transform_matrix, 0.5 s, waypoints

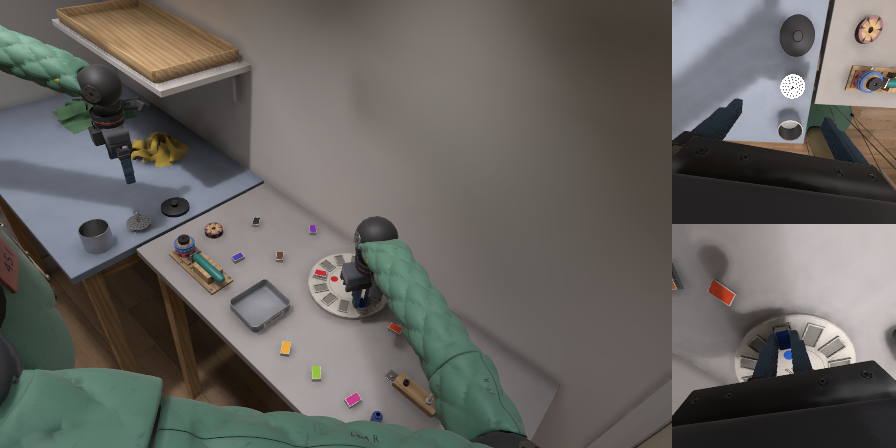R 720 -73 38, 0 0 -100, -93 36 0, 18. L 398 502 184, 0 0 -100, 0 -100 0, 110. Camera 209 -487 853, 51 54 -67, 78 -61 10
right matrix: -0.357 -0.934 -0.001 0.720 -0.934 0.357 -0.001 -0.073 0.002 0.001 -1.000 0.038; gripper: 0.018
left matrix: 1.000 0.001 -0.002 0.398 0.001 -1.000 0.000 0.502 -0.002 0.000 -1.000 0.184; gripper: 0.110

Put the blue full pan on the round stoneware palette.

right matrix: -0.356 -0.934 -0.001 0.720 -0.934 0.356 -0.001 -0.073 0.001 0.000 -1.000 0.033; gripper: 0.033
left matrix: 1.000 0.001 -0.001 0.398 0.001 -1.000 0.001 0.502 -0.001 -0.001 -1.000 0.184
